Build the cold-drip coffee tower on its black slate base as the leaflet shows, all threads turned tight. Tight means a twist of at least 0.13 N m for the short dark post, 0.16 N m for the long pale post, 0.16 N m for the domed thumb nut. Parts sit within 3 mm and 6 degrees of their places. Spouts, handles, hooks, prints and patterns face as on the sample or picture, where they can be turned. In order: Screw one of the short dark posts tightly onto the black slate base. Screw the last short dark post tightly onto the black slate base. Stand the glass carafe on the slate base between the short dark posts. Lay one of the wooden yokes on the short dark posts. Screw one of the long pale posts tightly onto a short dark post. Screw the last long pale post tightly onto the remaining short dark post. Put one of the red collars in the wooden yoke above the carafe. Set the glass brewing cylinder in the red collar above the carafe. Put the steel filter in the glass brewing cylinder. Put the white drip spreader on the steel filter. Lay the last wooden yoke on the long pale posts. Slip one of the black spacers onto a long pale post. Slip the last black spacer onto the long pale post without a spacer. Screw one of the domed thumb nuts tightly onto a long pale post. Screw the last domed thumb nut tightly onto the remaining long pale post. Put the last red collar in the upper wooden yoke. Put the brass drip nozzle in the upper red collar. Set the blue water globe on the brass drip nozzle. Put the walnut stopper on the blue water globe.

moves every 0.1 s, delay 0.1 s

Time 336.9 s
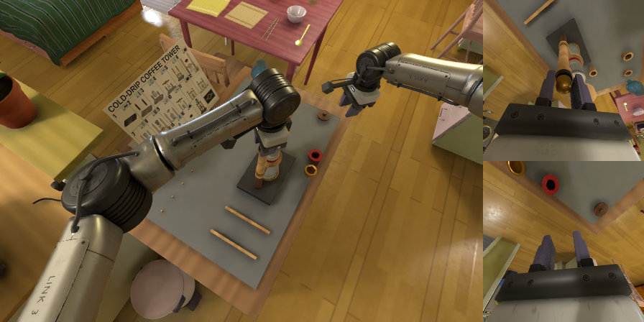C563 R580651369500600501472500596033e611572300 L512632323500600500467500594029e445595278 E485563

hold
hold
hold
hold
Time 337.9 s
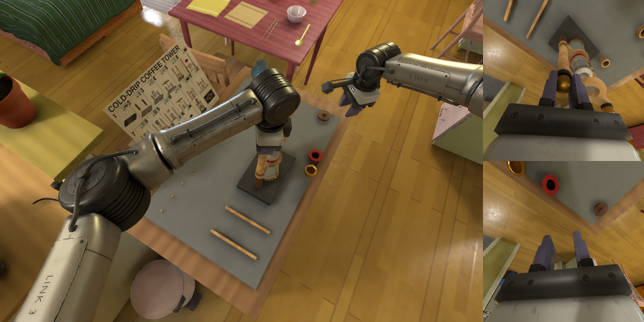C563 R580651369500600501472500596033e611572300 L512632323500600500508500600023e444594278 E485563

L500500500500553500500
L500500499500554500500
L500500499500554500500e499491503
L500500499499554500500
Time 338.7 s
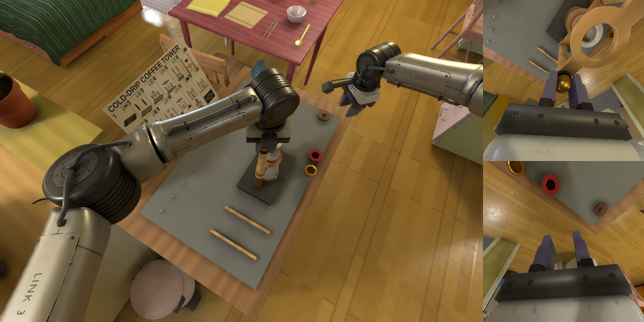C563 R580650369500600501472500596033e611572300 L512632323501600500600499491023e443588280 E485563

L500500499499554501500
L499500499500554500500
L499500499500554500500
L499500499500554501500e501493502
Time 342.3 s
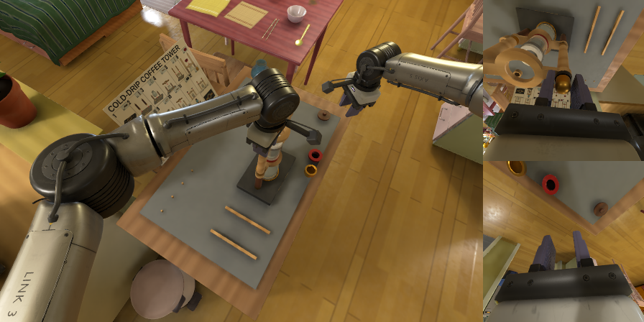C563 R580650369500600501472500596033e611572300 L512632323500600500454500411030e442582281 E485563

L500500500500446500500
L500500500500446500500e501502500
L500500500500446500500
L500500500500446500500
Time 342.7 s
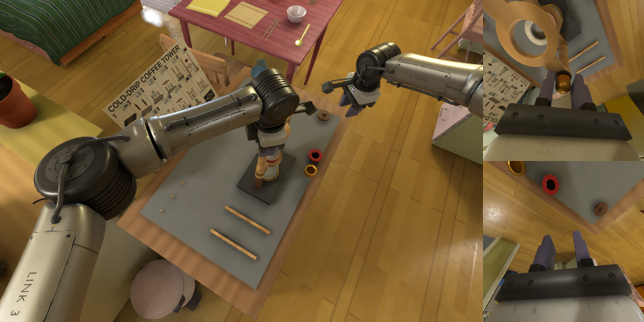C563 R580651369500600501472500596033e611572300 L512632323500600500531500405030e442584280 E485563

L500500500500447500500
L500500500500447500500e501503500
L500500500500446500500
L500500500500446500500
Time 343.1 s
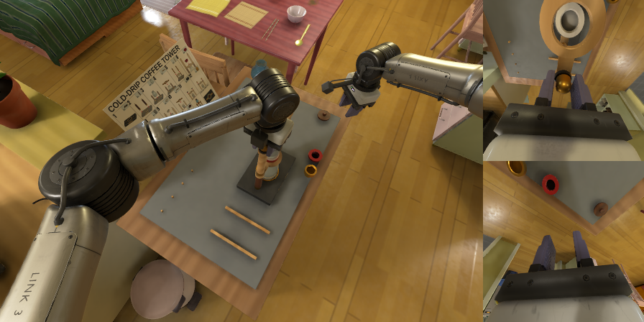C563 R580651369500600501472500596033e611572300 L512632323500600500590500455030e442586280 E485563

L500500500500447500500
L500500500500447500500e500504499
L500500500501446500500
L500500500501446500500
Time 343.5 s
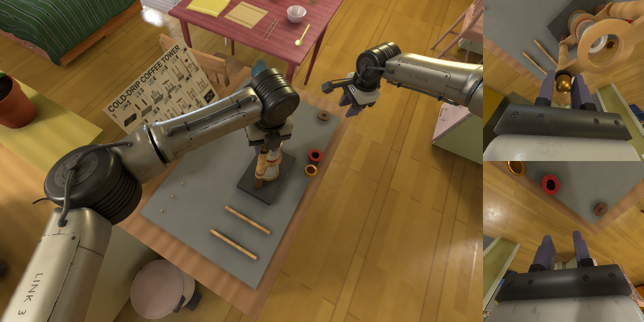C563 R580650369500600501472500596033e611572300 L512632323500600500595500532030e443588280 E485563

L500500500500446500500
L500500500500446500500e500506498
L500500500500446499500
L500500500500447500500
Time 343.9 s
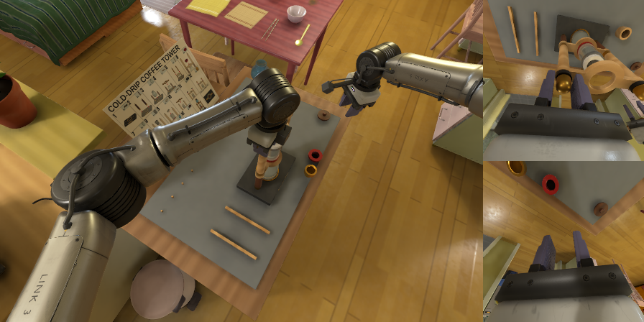C563 R580650369500600501472500596033e611572300 L512632323500600500543500590030e443591279 E485563

L500500500500447500500e502507498
L501500500501450500500
L500501500500468500500
L500500499500488500500
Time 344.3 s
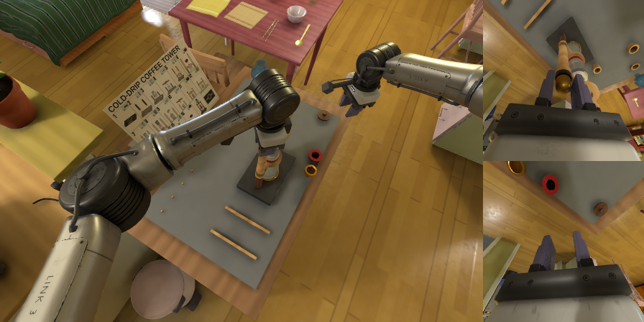C563 R580651369500600501472500596033e611572300 L512632323500600500471500596030e444594278 E485563

hold
L500500500500500500485
hold
hold
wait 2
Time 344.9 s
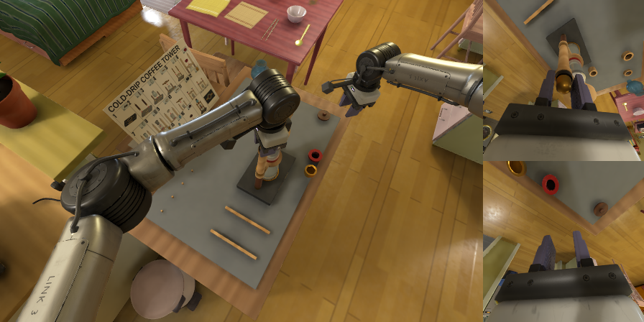C563 R580651369500600501472500596033e611572300 L512632323500600500467500594030e444595278 E485563

hold
hold
hold
L500500500500522500500
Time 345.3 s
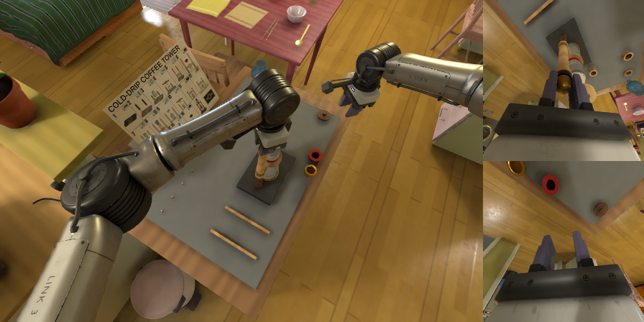C563 R580651369500600501472500596033e611572300 L512632323500600500467500594023e444595278 E485563

L500500500500544500500
L500500500500553500500e497489503
L500500500500554500490
L500500500500554500500
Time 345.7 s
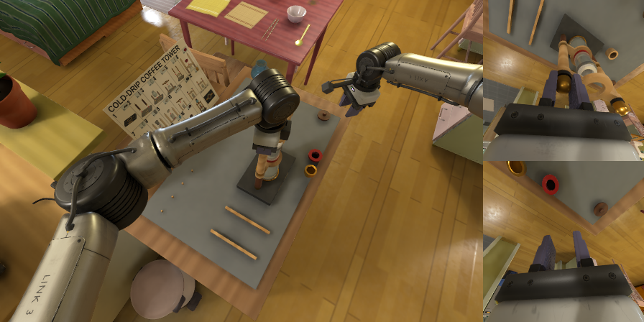C563 R580651369500600501472500596033e611572300 L512632323500600500527500596023e444593279 E485563

L500500499500554500500
L500500499500554500500
L500500499500554501500e499491502
L500500499500554501500
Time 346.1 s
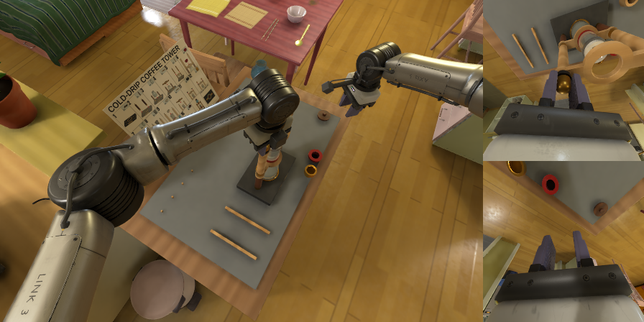C563 R580650369500600501472499596033e611572300 L512632323500600500588499548023e443590279 E485563

L500500499500554500500
L500500499499554500500
L500500499499554501500e500492501
L500500499500553501500
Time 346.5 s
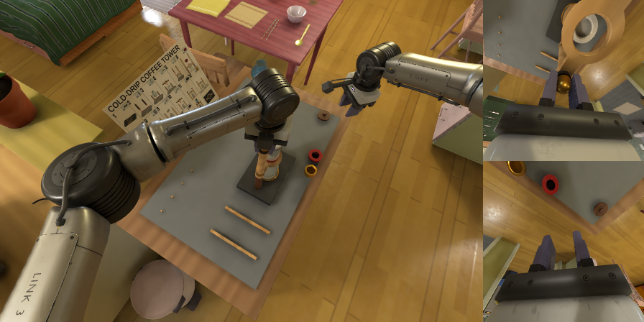C563 R580650369500600501472500596033e611572300 L512632323501600500596500471023e443587280 E485563

L499500499500553500500
L499500499500554500500
L500500499500554501500e500493501
L500500499500554501500
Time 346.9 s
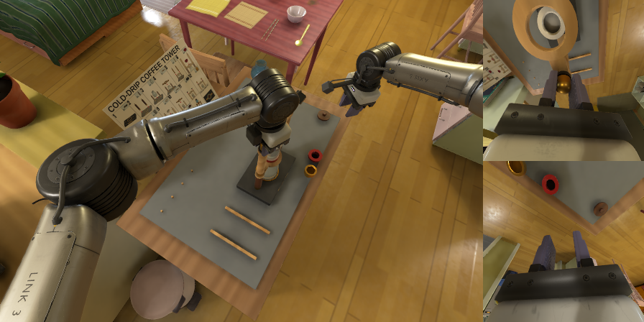C563 R580650369500600501472500596033e611572300 L512632323501600500547500412023e442585280 E485563

L499500500500554501500
L499500500500554500500
L499500499500554500500e499494501
L499500499500554501500
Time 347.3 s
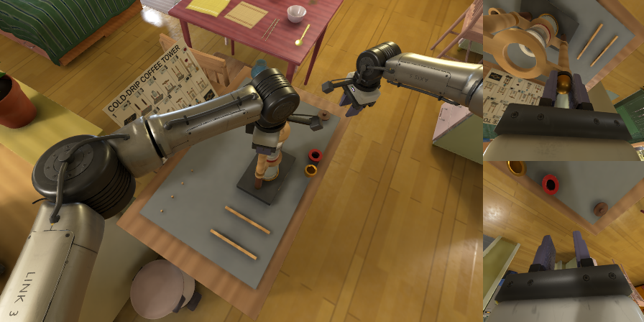C563 R580650369500600501472500596033e611572300 L512632323500600500470500405023e442583281 E485563

L499500500500553501500
L500500500500553500500
L500500500500554500500
L500500500500554501500e500496500
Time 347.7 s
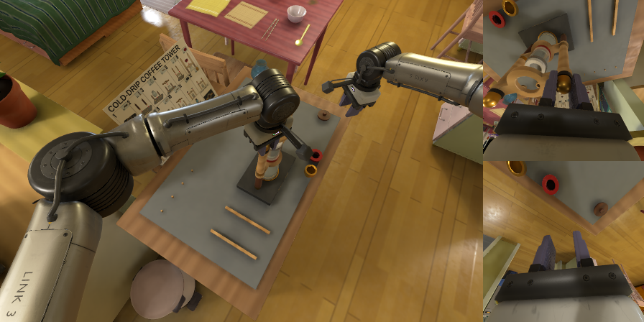C563 R580650369500600501472500596033e611572300 L512632323500600500411500455023e442581281 E485563

L499500500500554501500
L499500500500554501500
L500500500500554501500e502496501
L500500500500553501500
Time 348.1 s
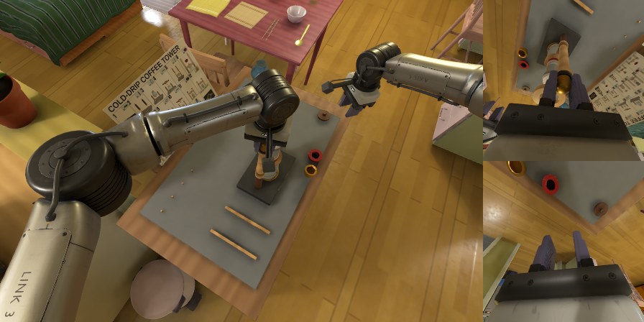C563 R580651369500600501472500596033e611572300 L512632323500600500405500532023e442581281 E485563

L500500500500550501510
L500500500500532500507
L500500500500512500500
hold
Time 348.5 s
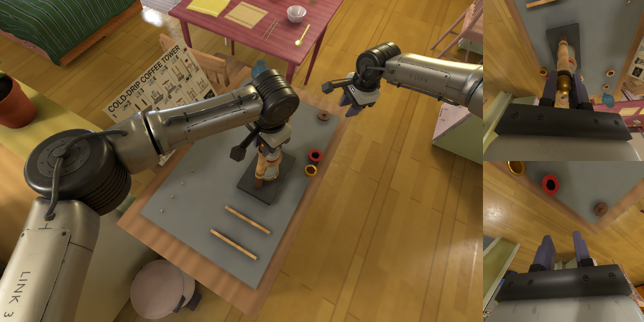C563 R580651369500600501472500596033e611572300 L512632323500600500438500578025e442580281 E485563

L500500500500496501500
L500500500500477500500e501496501
L500500500500456500500
L499500500500446500500
